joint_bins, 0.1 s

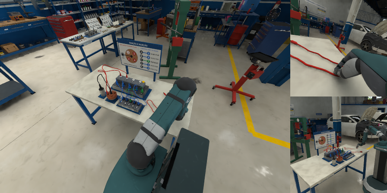R joints 102 56 114 -44 34, -28 -574 817, 26 -42 -87, -62 -76 18, 0, tips 14 45 123, 17 53 125, 6 45 63. Torso joints 673. Base. Head -61 46. Camera -21 103 1626, 34 -60 -72, -87 -49 0

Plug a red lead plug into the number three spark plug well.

127 119 132 133 131 1 128 124 130 127 131 130 128 128 129 128 128 128 128 128 128
